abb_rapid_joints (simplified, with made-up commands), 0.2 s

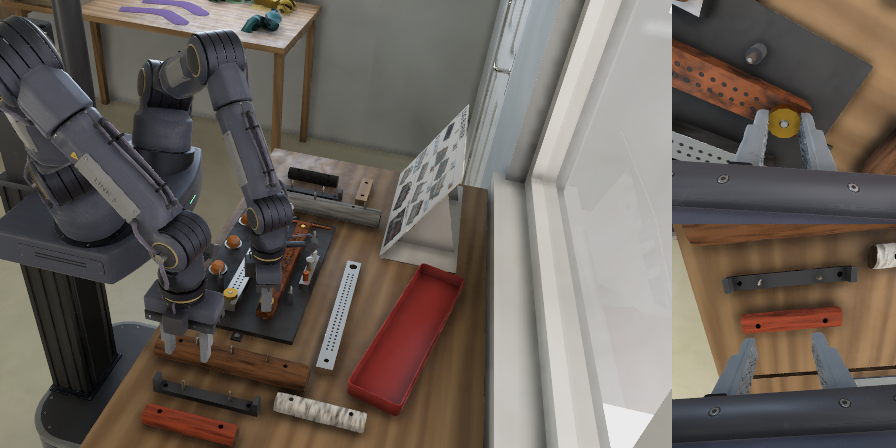R joints 39 19 12 107 -29 49 -100, 377 -416 161, 0 0 -100, 100 0 0, 50. L joints -50 74 -16 77 2 44 63, 426 -146 42, -1 0 -100, 36 -93 -1, 27. Torso joints 576. Base. Camera 686 -1027 910, -12 80 -58, 97 21 9
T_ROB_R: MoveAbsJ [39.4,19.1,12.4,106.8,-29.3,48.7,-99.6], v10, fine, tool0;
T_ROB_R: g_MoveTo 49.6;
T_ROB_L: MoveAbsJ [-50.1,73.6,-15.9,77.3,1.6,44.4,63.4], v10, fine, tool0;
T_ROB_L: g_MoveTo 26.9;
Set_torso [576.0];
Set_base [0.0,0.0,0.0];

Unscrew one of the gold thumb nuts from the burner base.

T_ROB_R: MoveAbsJ [39.4,19.2,12.3,106.7,-29.4,48.7,-99.5], v10, fine, tool0;
T_ROB_L: MoveAbsJ [-54.4,75.0,-22.5,77.1,11.1,44.5,87.4], v150, fine, tool0;
T_ROB_L: g_MoveTo 0.0;
